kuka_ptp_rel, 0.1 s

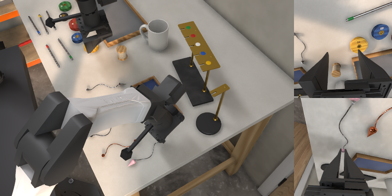R joints 21 38 89 33 93 5, 488 -136 27, 34 8 -94, -27 96 -1, 9. L joints 1 24 97 57 92 -3, 396 300 82, 5 3 -100, 6 100 3, 75. Camera 317 -488 804, 21 54 -82, 91 -40 -3

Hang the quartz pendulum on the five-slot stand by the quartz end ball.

R: PTP_REL {A1 0.33, A2 -4.77, A3 3.48, A4 -1.90, A5 0.52, A6 0.17}
R: GRIP(5.3)
